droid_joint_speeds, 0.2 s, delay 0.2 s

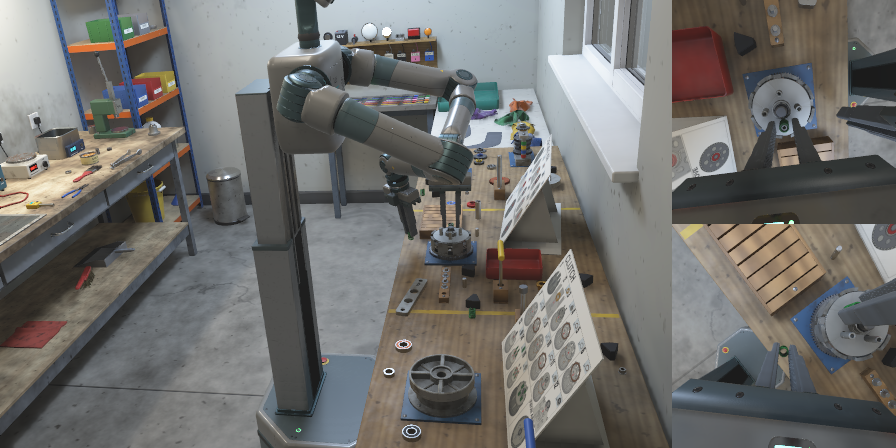R joints 68 8 -121 126 -141 78 86, 318 38 65, 15 15 -98, 71 -71 0, 17. L joints 75 19 -110 112 66 -74 9, 448 30 96, 0 0 -100, -100 0 0, 30. Torso joints 918. Base. Camera 543 -1889 953, -22 89 -40, 98 20 -10

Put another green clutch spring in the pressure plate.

[0.00, 0.00, 0.00, 0.01, 0.00, 0.01, 0.00, 0.93, 0.33, 0.07, 0.15, 0.30, 0.34, -0.15, 0.22, 0.76, -0.003, 0.000, 0.000, 0.00]
